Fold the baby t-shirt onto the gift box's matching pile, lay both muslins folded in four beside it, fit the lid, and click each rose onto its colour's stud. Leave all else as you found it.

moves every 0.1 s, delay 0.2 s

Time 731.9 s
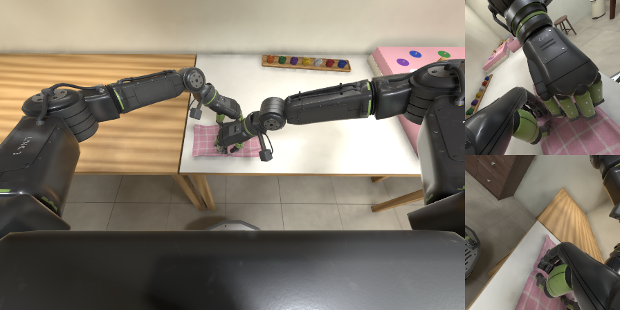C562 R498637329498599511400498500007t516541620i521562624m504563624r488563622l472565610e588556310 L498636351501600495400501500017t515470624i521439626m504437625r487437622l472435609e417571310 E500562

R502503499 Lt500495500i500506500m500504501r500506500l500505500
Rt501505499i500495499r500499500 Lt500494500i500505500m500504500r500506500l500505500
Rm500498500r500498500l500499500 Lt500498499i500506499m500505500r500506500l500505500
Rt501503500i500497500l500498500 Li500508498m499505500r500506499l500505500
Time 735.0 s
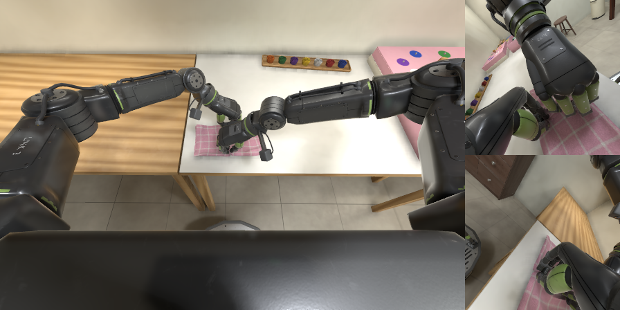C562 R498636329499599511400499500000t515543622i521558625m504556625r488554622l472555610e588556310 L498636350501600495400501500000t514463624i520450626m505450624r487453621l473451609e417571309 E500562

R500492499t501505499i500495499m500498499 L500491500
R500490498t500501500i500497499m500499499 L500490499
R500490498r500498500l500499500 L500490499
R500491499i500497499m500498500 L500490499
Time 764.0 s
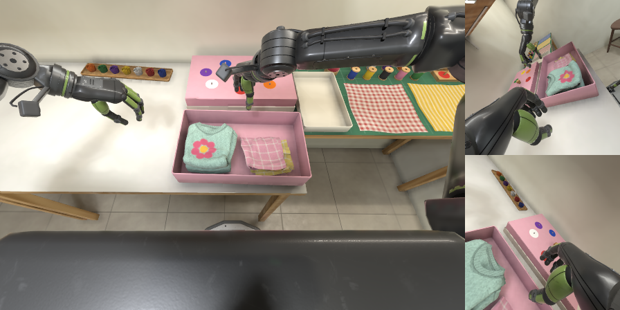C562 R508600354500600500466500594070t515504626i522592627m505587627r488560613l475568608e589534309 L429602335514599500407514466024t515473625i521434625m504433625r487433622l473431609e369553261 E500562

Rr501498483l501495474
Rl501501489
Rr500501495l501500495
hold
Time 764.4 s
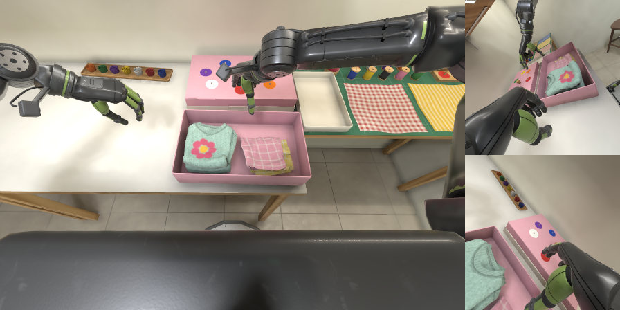C562 R508600354500600500466500594096t515488623i524605624m506606625r490540571l478538564e589534309 L429602335514599500407514467024t515473625i521434625m504433625r487433622l473431609e369553261 E500562

Rr500500498
Rr500500499
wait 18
R501499503t500505502i500497501m500498500
R501499508t500507502i500494501m500495500
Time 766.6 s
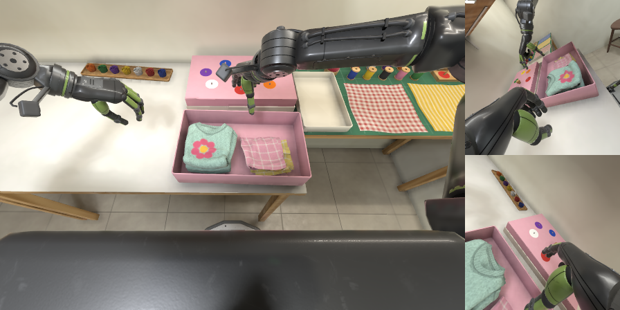C562 R508600354500600500466500594096t515488623i524606624m506606625r490540566l479539560e589534309 L429602335514599500407514467024t515473625i521434625m504433625r487433622l473431609e369553261 E500562

R501499513i500494501
R501499518t500506500i500494500m500495500
R501499523m500495500
R501499526t500504500i500495500m500495500
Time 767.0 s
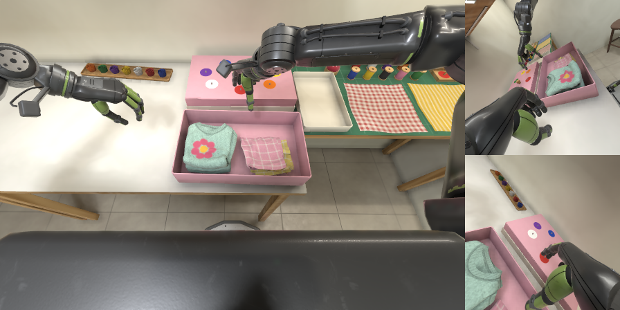C562 R508600358500600500466500594092t515494625i524600625m506602625r490540566l479539560e588535310 L429602335514599500407514466024t515473625i521434625m504433625r487433622l473431609e369553261 E500562

R501499528t500503500m500495500
R501499529t500505500i500495500m500495500e486502506
R502500528t500505500i500496500m500495500
R502500527501500500500t500505500i500494500m500495500
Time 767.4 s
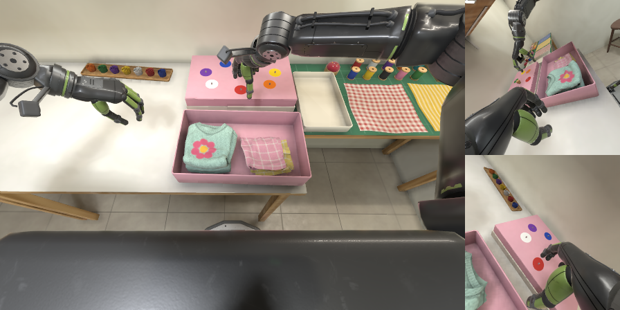C562 R508600369500600500466500594081t515499624i524594625m506596625r490540566l479539560e584536312 L429602335514599500407514467024t515473625i521434625m504433625r487433622l473431609e369553261 E500562

R502501526t500504500m500495500
R501501525i500498500m500499500
R501502523t500509500i500496500m500496499r500500498l500501498
R502502521t500505500i500496500m500495500r500499500l500501500
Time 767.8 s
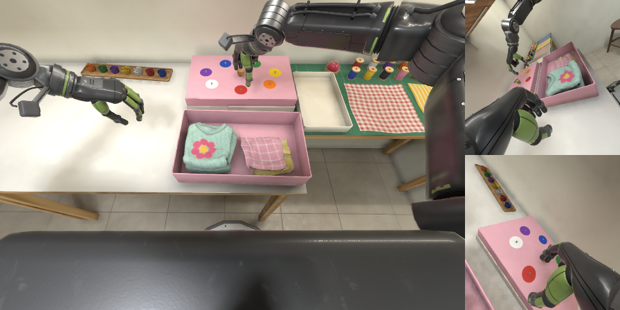C562 R509601381500600499466500594068t515505624i524587625m506589625r490540566l479539560e579538314 L429602335514599500407514467024t515473625i521434625m504433625r487433622l473431609e369553261 E500562

R502502519m500495500r500500501
R501504517t500502500i500498500m500499500r500500501l500500501
R501504515t500509500i500495500m500497500r500501498l500500498
R501505514501501499500t500501500i500499500m500499500r500500499l500499500
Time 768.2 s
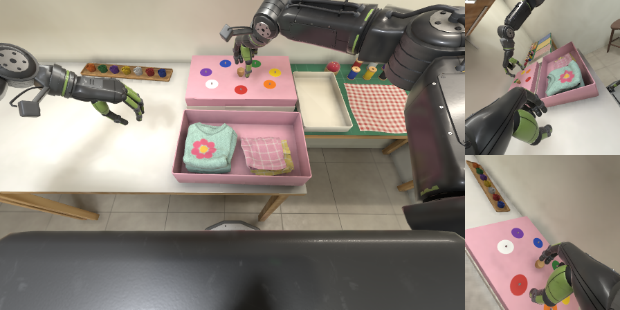C562 R509602391500600499466501594058t515511624i524583625m506584625r490540566l479540559e573542316 L429602335514599500407514467024t515473625i521434625m504433625r487433622l473431609e369553261 E500562

R502504513t500506500i500496500m500495500r500500499l501500499
R501505512501500500500t500499500i500499500m500499500r500500501l501500501
R502505511t500505499i500497500m500498500r500501500
R502505509t500499500i500498500m500496500r500500501
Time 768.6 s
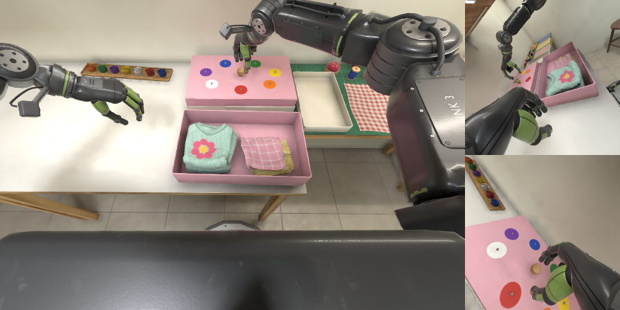C562 R509605397500600500466501594051t515516624i524580625m506582625r490540565l479539559e567545317 L429602335514599500407514467024t515473625i521434625m504433625r487433622l473431609e369553261 E500562

R501504507t500504500i500498500m500497500
R501504505t500499500i500498500m500497500
R502502504t500504500i500498500
R502502503t500498500i500499500
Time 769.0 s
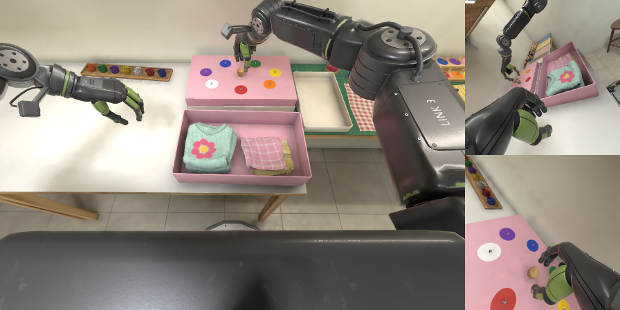C562 R509608402500600500466500594044t515518624i524577625m506578625r490540566l479539559e562549318 L429602335514599500407514466024t515473625i521434625m504433625r487433622l473431609e369553261 E500562

hold
R501499499
hold
hold
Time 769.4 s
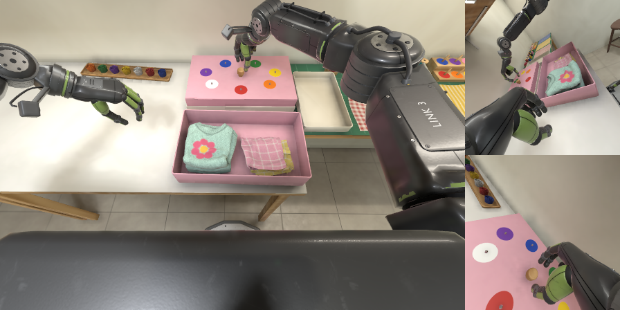C562 R510609404500600500466500594043t515518624i524576625m506576625r490540566l479539559e560550318 L429602335514599500407514466024t515473625i521434625m504433625r487433622l473431609e369553261 E500562

R500500499
R499502499t500501500
R498505499m500499500
R498506499m501500500
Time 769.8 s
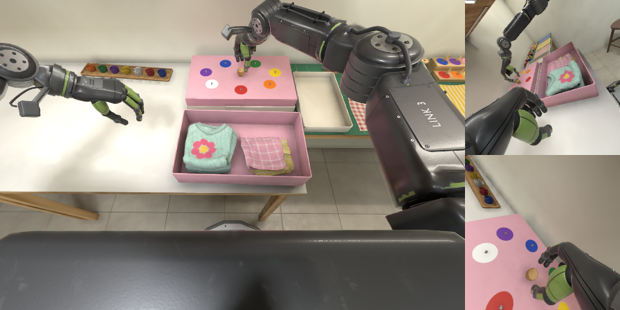C562 R509609404500600500466500594044t515517624i524576625m506576625r490540566l479539559e560550318 L429602335514599500407514466024t515473625i521434625m504433625r487433622l473431609e369553261 E500562

R498506499t500505500i500497500m500498500r500500499
R499506499t500500501i500501500m500501500r499500500
R500507499t500505500i500497500m500497500r500500499
R501507499t500500499i501500500m500500501r500500501
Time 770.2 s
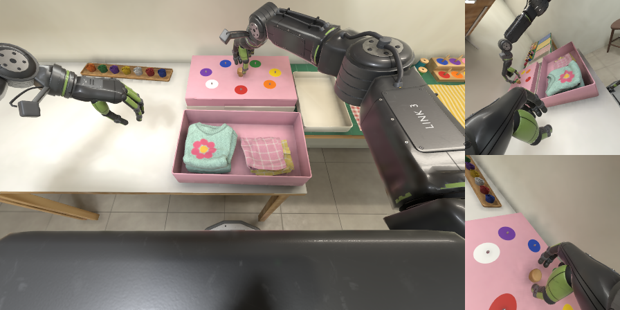C562 R508612404500600500466500594040t515520624i524574625m506575625r490540566l479539559e558552318 L429602335514599500407514466024t515473625i521434625m504433625r487433622l473431609e369553261 E500562

R501506499t500505499i500497500m500498500r500500499
R501505498t500498500i500499500r500500501
hold
hold
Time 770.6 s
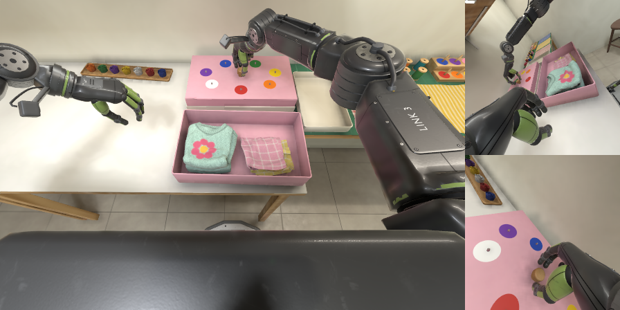C562 R508616404500600500466500594036t515523624i524573625m506574625r490540566l479539559e557554318 L430602335514599500407514467024t515473625i521434625m504433625r487433622l473431609e369553261 E500562

Rt500499500
hold
Rt500505500i500495500m500495500
hold
Ri500495500m500495500
Rt500504500i500495500m500495500
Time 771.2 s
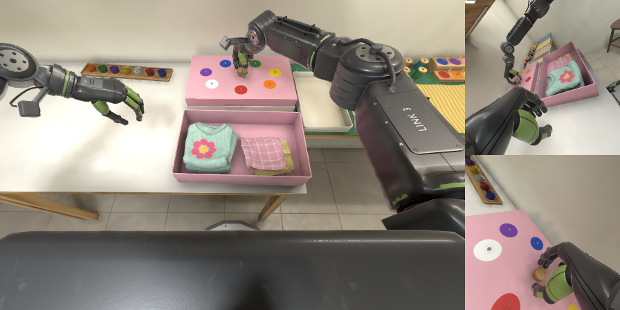C562 R508616404500600500466500594036t515521624i524572625m506572625r490540567l479539560e557555318 L430602335514599500407514467024t515473625i521434625m504433625r487433622l473431609e369553261 E500562

Rt500504500i500495500m500495500
Rt500504500i500495500m500495500
Rt500499500i500499500m500499500
Rt501511497i499495498m500495498r500500498l500500499
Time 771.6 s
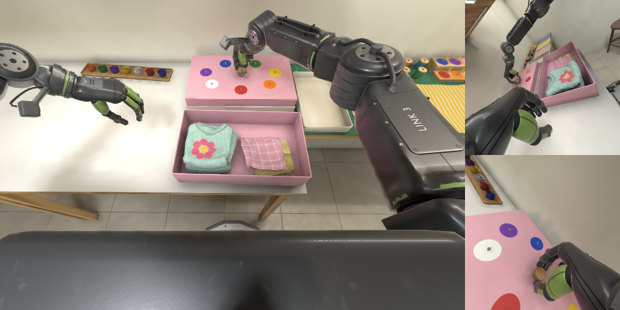C562 R508616404500600500466500594023t515527624i524565625m506566625r490540567l479539560e557555318 L430602335514599500407514466024t515473625i521434625m504433625r487433622l473431609e369553261 E500562

Rt502523492i498489496m499490495r500500497l500500497
Rt503531488i498485495m499486494r500500497
Rt503529489r500500497l501500497
Rt503529489i497485495m500486494r500500497
Rr500500497l501501498
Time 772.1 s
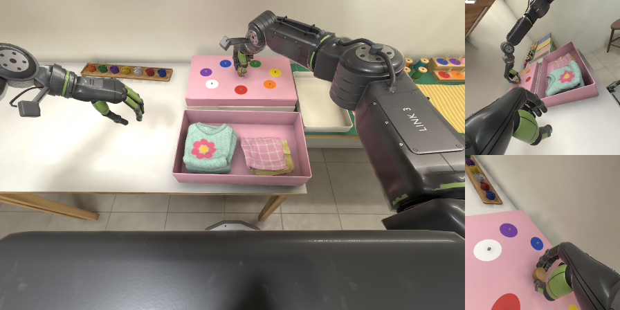C562 R508616404500600500466500594019t515529624i524563625m506563625r490540564l479539557e557555318 L430602335514599500407514467024t515473625i521434625m504433625r487433622l473431609e369553261 E500562

Rr500500497l500500498
hold
Rr500501497l500500498
hold
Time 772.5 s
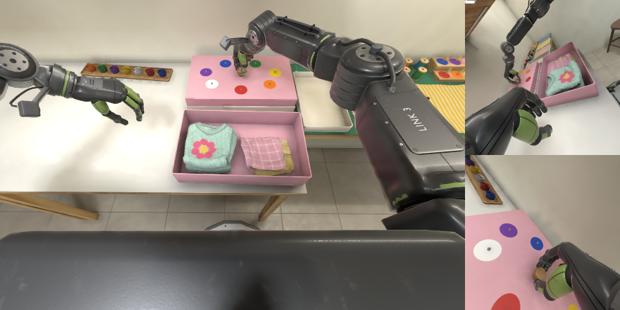C562 R508616404500600500466500594019t515529624i523563625m506563625r490540560l479540554e557555318 L430602335514599500407514466024t515473625i521434625m504433625r487433622l473431609e369553261 E500562

hold
R501497499r500501499l500501499
R501495499e496495501
R501493499
R501490499r499501499l500501499
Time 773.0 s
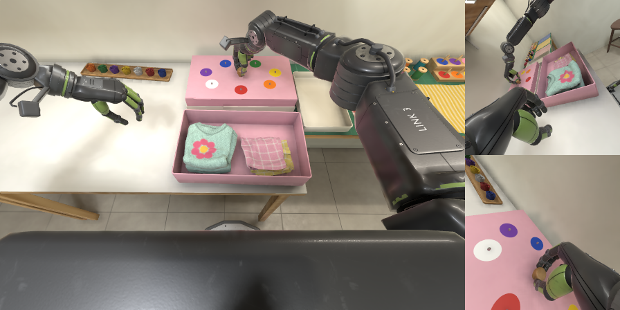C562 R508616404500600500466500594019t515529624i523563625m506563625r490541557l479540552e557555318 L430602335514599500407514466024t515473625i521434625m504433625r487433622l473431609e369553261 E500562

R501489498
R501487498
R501486498
R502486499
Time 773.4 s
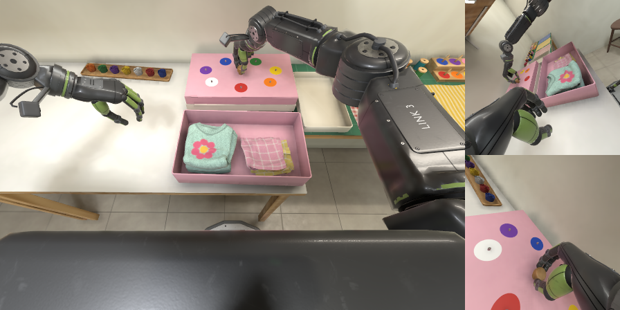C562 R508613404500600500466500594019t515529624i523563625m506563625r490542556l478542551e557552318 L430602335514599500407514467024t515473625i521434625m504433625r487433622l473431609e369553260 E500562

R501486498
R501486497
R501486497
R502486497
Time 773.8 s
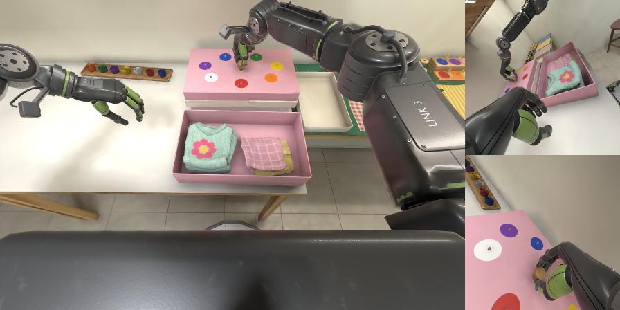C562 R508608404500600500466500594019t515529624i523563625m506563625r490542556l478542551e558550318 L430602335514599500407514467024t515473625i521434625m504433625r487433622l473431609e369553260 E500562

R501486496
R501487496
R501490497
R501493498
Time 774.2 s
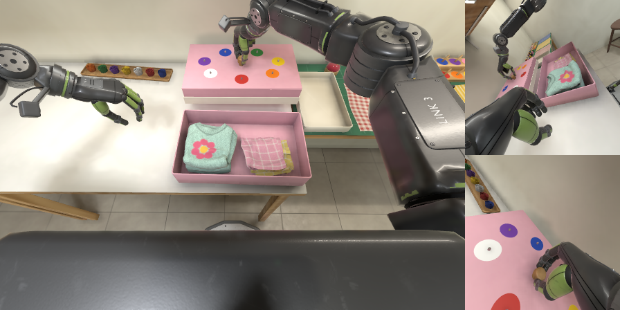C562 R508603403500600500466500594019t515529624i523563625m506563625r490542556l478542551e560547318 L429602335514599500407514466024t515473625i521434625m504433625r487433622l473431609e369553260 E500562

R501495498
hold
hold
hold
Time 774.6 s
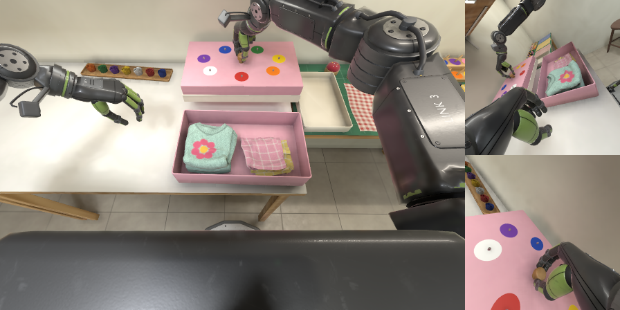C562 R508600403500600500466500594019t515529624i523563625m506563625r490542556l478542551e561545318 L429602335514599500407514466024t515473625i521434625m504433625r487433622l473431609e369553260 E500562

R501497499
R501496499
R501494499
R501493499
R501492499
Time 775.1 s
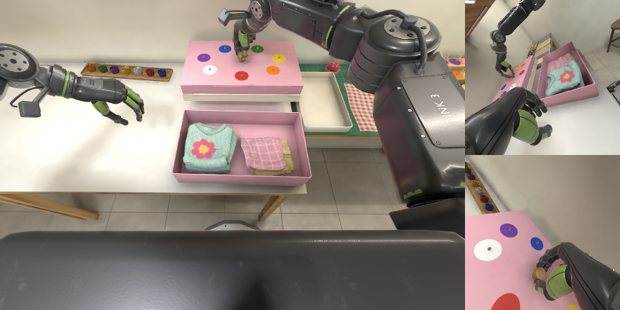C562 R508600403500600500466500594019t515529624i523563625m506563625r490542556l478542551e561545318 L430602335514599500407514467024t515473625i521434625m504433625r487433622l473431609e369553260 E500562

R501492498
R501491498
R502490497
R502489496
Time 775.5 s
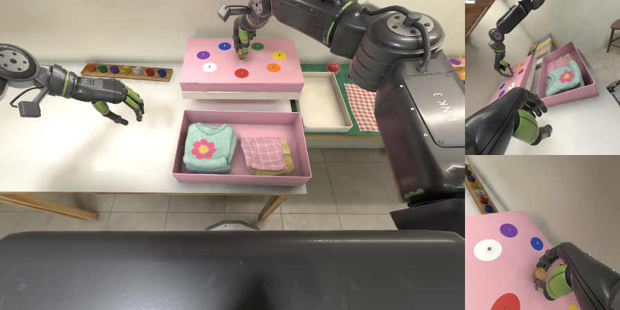C562 R508597403500600500466500594019t515529624i523563625m506563625r490542556l478542551e561544318 L430602335514599500407514467024t515473625i521434625m504433625r487433622l473431609e369553260 E500562

R501488494
R500489490
R501490487e509488498
R501491484
